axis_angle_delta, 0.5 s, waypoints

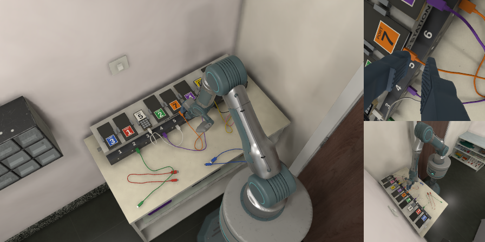R 586 -17 938, 42 6 -91, -89 -20 -42, 21. Base. Camera -120 429 2403, 42 -24 -88, -55 -84 -3

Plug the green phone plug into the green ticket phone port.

position: -1.0 3.0 0.0; rotation: -0.43 0.24 0.87 38.2
base: 0.0 0.0 0.0
